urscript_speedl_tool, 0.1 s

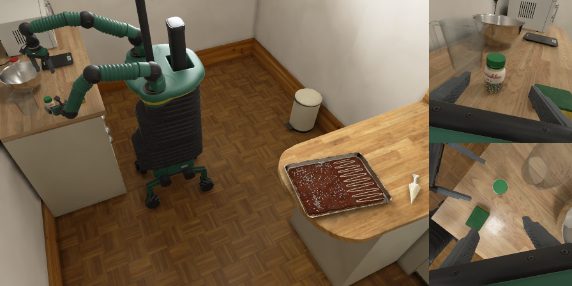R -1004 1128 1627, 0 100 1, -99 0 17, 83. L -962 1299 1512, -65 37 67, 74 10 66, 110. Base. Camera 1383, 0 73 68, 100 0 0

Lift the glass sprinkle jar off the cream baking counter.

speedl(in_tool([0.064, 0.035, 0.085, 0.07, -0.03, 0.62]), a=5) # right
rq_move(64) # right
speedl(in_tool([-0.026, -0.016, 0.054, 0.33, 0.18, -0.45]), a=5) # left
rq_move(0) # left
set_base([0.000, 0.000, 0.00])
